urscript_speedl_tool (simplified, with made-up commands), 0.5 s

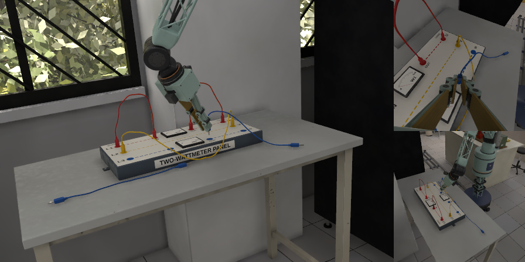R -10 406 1369, 37 84 39, 72 0 -69, 11. Camera 521, -3 30 95, 100 9 0

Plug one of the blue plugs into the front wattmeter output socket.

speedl(in_tool([-0.017, 0.000, 0.028, -0.01, 0.02, -0.01]), a=5)
rq_move(255)
